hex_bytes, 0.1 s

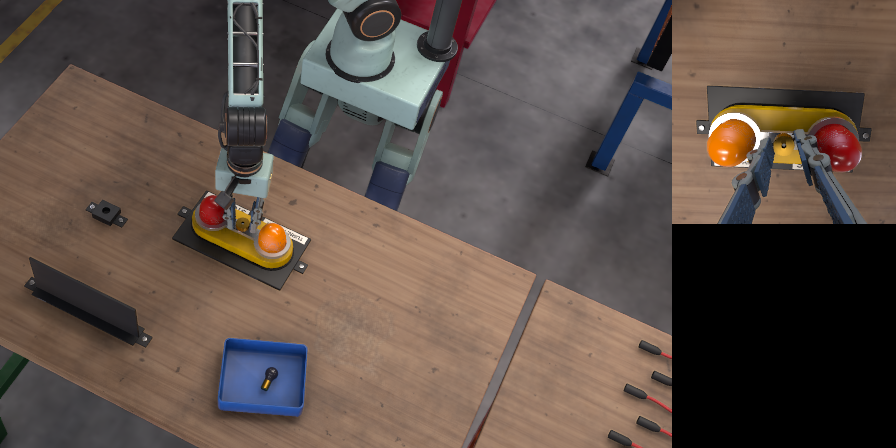R -20 1575 1077, 0 100 0, -99 0 14, 30. Camera 1646, 8 82 56, 99 -10 0

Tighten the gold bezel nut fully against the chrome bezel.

800800800800800800E9E
